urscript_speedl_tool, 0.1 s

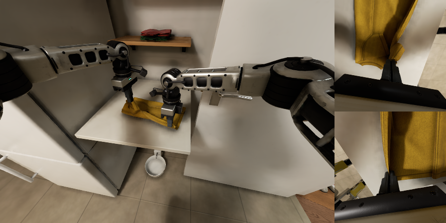R 14 369 351, -1 100 -5, 29 5 95, 2. L -177 301 446, 0 100 0, -30 0 -95, 2. Base. Camera 1265, 0 65 76, 100 0 0

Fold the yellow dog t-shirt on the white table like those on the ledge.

speedl(in_tool([0.000, 0.028, -0.030, 0.18, 0.02, 0.00]), a=5) # right
rq_move(249) # right
speedl(in_tool([-0.003, -0.032, 0.008, 0.09, -0.03, 0.00]), a=5) # left
rq_move(254) # left
set_base([0.000, 0.000, 0.00])
